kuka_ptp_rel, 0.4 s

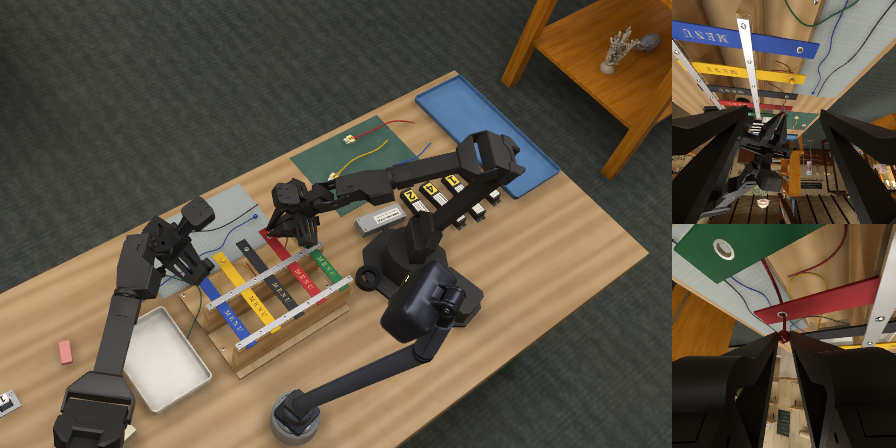R joints 45 -25 140 0 22 -11, 298 -233 945, 48 48 -74, -79 60 -12, 11. L joints 55 23 65 27 64 -48, 318 -40 1034, -6 -62 -78, 99 -12 1, 66. Camera -257 546 2343, 27 -52 -81, -76 -63 15

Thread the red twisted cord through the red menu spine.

R: PTP_REL {A1 -0.93, A2 0.55, A3 1.96, A4 1.72, A5 -2.58, A6 -2.30}
R: GRIP(7.8)
